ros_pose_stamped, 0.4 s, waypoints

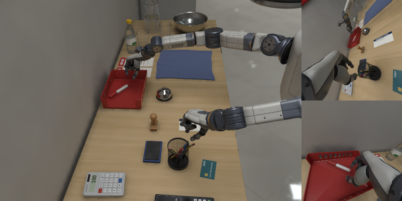R 390 -725 100, 36 1 -93, 16 -99 5, 18, tips 15 23 125, 15 70 125, 6 43 74, -10 40 66, -21 39 60. L 521 -172 186, 26 -26 -93, 22 95 -21, 10, tips 15 -29 124, 15 -64 125, 6 -44 75, -10 -40 66, -22 -39 60. Camera 1027 299 888, -46 -63 -63, -78 63 -5
right_pose: {position: {x: 0.3900, y: -0.7245, z: 0.1005}, orientation: {x: 0.979, y: 0.085, z: 0.184, w: 0.009}}
right_gripper: {position: 0.0181}
right_thumb: {thumb_x: 0.0148, thumb_y: 0.0235, thumb_z: 0.1247}
right_index: {index_x: 0.0150, index_y: 0.0700, index_z: 0.1251}
right_middle: {middle_x: 0.0058, middle_y: 0.0431, middle_z: 0.0740}
right_ring: {ring_x: -0.0101, ring_y: 0.0401, ring_z: 0.0662}
right_little: {little_x: -0.0211, little_y: 0.0391, little_z: 0.0597}
left_pose: {position: {x: 0.5212, y: -0.1717, z: 0.1861}, orientation: {x: 0.097, y: 0.977, z: -0.121, w: 0.147}}
left_gripper: {position: 0.0098}
left_thumb: {thumb_x: 0.0150, thumb_y: -0.0290, thumb_z: 0.1243}
left_index: {index_x: 0.0154, index_y: -0.0639, index_z: 0.1254}
left_middle: {middle_x: 0.0061, middle_y: -0.0437, middle_z: 0.0747}
left_ring: {ring_x: -0.0099, ring_y: -0.0402, ring_z: 0.0662}
left_little: {little_x: -0.0217, little_y: -0.0393, little_z: 0.0595}

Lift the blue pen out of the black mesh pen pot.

right_pose: {position: {x: 0.3901, y: -0.7246, z: 0.1005}, orientation: {x: 0.979, y: 0.085, z: 0.183, w: 0.009}}
right_gripper: {position: 0.0183}
right_thumb: {thumb_x: 0.0148, thumb_y: 0.0238, thumb_z: 0.1246}
right_index: {index_x: 0.0147, index_y: 0.0701, index_z: 0.1251}
right_middle: {middle_x: 0.0057, middle_y: 0.0432, middle_z: 0.0742}
right_ring: {ring_x: -0.0102, ring_y: 0.0401, ring_z: 0.0657}
right_little: {little_x: -0.0207, little_y: 0.0392, little_z: 0.0598}
left_pose: {position: {x: 0.5341, y: -0.1790, z: 0.1255}, orientation: {x: 0.092, y: 0.978, z: -0.123, w: 0.143}}
left_gripper: {position: 0.0094}
left_thumb: {thumb_x: 0.0150, thumb_y: -0.0297, thumb_z: 0.1240}
left_index: {index_x: 0.0150, index_y: -0.0642, index_z: 0.1254}
left_middle: {middle_x: 0.0065, middle_y: -0.0436, middle_z: 0.0744}
left_ring: {ring_x: -0.0099, ring_y: -0.0403, ring_z: 0.0659}
left_little: {little_x: -0.0213, little_y: -0.0393, little_z: 0.0592}
